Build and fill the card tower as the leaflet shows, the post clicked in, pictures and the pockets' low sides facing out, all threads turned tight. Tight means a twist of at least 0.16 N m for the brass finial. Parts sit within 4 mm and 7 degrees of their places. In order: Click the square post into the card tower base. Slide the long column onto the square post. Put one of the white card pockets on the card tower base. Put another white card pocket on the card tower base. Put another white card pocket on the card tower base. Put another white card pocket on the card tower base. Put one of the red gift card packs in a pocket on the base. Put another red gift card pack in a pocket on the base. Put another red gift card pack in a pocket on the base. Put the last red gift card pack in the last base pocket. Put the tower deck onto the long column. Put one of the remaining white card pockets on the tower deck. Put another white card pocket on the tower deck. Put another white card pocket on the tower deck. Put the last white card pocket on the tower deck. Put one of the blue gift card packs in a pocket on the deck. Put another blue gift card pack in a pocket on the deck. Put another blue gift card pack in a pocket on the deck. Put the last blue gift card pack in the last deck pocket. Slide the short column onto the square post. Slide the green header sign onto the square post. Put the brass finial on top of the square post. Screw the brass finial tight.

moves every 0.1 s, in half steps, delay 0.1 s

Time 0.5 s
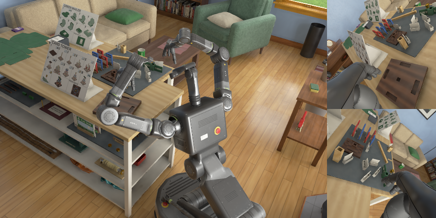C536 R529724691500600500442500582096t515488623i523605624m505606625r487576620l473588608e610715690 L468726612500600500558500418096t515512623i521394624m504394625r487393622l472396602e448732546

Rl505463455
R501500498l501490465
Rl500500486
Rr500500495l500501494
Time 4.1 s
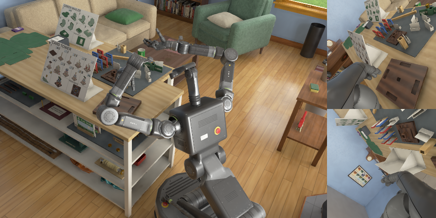C536 R497694707424435503438575524096t515488623i523606624m506606625r490540566l479539560e625716690 L468726612500600500558500418096t515512623i521394624m504394625r487393622l472396602e448732546

R530576555396542492500
R549568571383552501500
R572560588376562511500e503496497
R587554593374568519500e509500500
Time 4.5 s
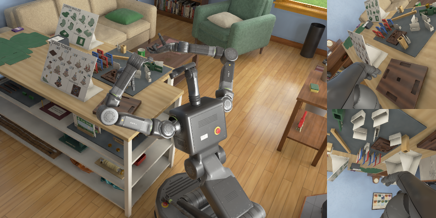C536 R504712723434471570442578477096t515488623i523606624m506606625r490540566l479539560e625715689 L468726612500600500558500418096t515512623i521394624m504394625r487393622l472396602e448732546

R598550584376574525500e512502499
R600546561382572527500e511504501
R593540538389568526500
R585530517396564525500
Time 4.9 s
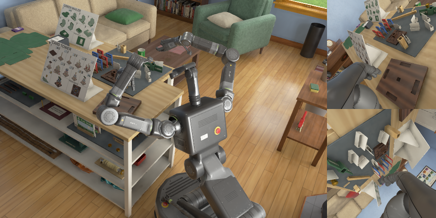C536 R524725740475536590416538462096t515488623i523606624m506606625r490540566l479539560e627716689 L468726612500600500558500418096t515512623i521394624m504394625r487393622l472396602e448732546

R575524499401560523500
R566518486409554520500
R558510478415550518500e508498497
R553500471421544514500
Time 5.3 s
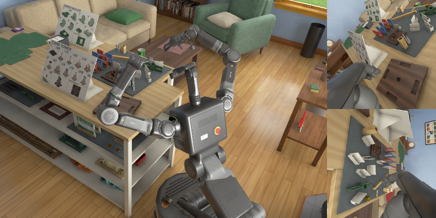C536 R539731738496584554401505485096t515488623i523606624m506606625r490540566l479539560e629718690 L468726612500600500558500418096t515512623i521394624m504394625r487393622l472396602e448732545

R545492470428538513500
R540488470434534509500
R535486472441530508500
R532482473448524507500
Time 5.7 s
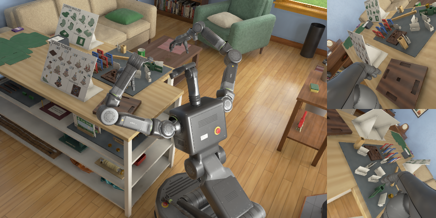C536 R548730731497600509401496512096t515488623i523606624m506606625r490540566l479539560e631718689 L468726612500600500558500418096t515512623i521394624m504394625r487393622l472396602e448732546

R527482475455518506500
R524484480463516503500
R518486484471512502500
R515488487477510503500
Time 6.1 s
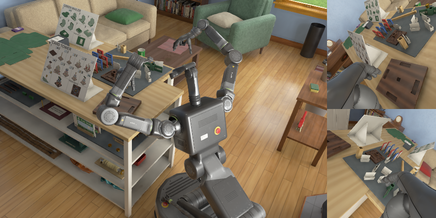C536 R553726726493598480403498526096t515488623i523606624m506606625r490540566l479539560e633719690 L468726612500600500558500418096t515512623i521394624m504394625r487393622l472396602e448732546

R511492490484506501500
R508496493491502500500
R504498495496500500500
hold
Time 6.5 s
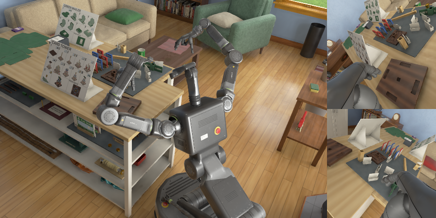C536 R555724724491595471404500529096t515488623i523606624m506606625r490540566l479539560e633720690 L468726612500600500558500418096t515512623i521394624m504394625r487393622l472396602e448732546

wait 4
R501502498
hold
hold
R503498497 L503496497
R505484494502500501500e499500506 L504486495502500501500e503484497
R506468492e497496512 L505470494e505470494
